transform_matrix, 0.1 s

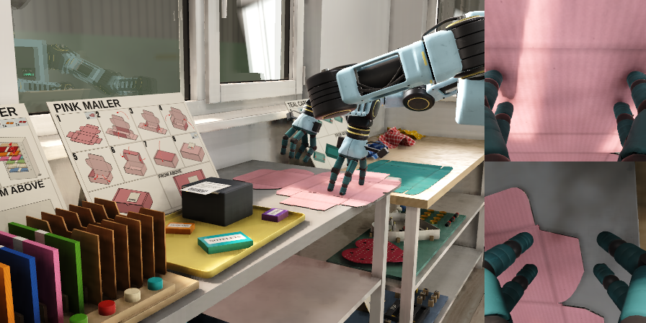R 657 -190 50, 23 27 -93, -18 -93 -31, 60, tips 19 -38 131, 19 38 131, -19 38 131, -19 -38 131. L 410 -28 17, 18 0 -98, 0 100 0, 112, tips 18 67 131, 19 -67 130, -19 -64 131, -19 61 133. Base. Camera -120 1267 344, 55 -81 -19, -83 -56 0
right matrix: 0.955 -0.183 0.234 0.657 -0.244 -0.932 0.267 -0.190 0.169 -0.312 -0.935 0.050; gripper: 0.060; thumb: 0.019 -0.038 0.131; index: 0.019 0.038 0.131; middle: -0.019 0.038 0.131; ring: -0.019 -0.038 0.131
left matrix: -0.983 -0.003 0.182 0.410 -0.003 1.000 0.004 -0.028 -0.182 0.003 -0.983 0.017; gripper: 0.112; thumb: 0.018 0.067 0.131; index: 0.019 -0.067 0.130; middle: -0.019 -0.064 0.131; ring: -0.019 0.061 0.133
base: 0.000 0.000 0.000

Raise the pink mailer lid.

right matrix: 0.955 -0.184 0.234 0.658 -0.245 -0.932 0.266 -0.190 0.169 -0.311 -0.935 0.050
left matrix: -0.898 0.004 0.440 0.403 0.006 1.000 0.002 -0.028 -0.440 0.005 -0.898 0.014; gripper: 0.102; thumb: 0.019 0.060 0.133; index: 0.019 -0.061 0.133; middle: -0.019 -0.065 0.131; ring: -0.019 0.065 0.132
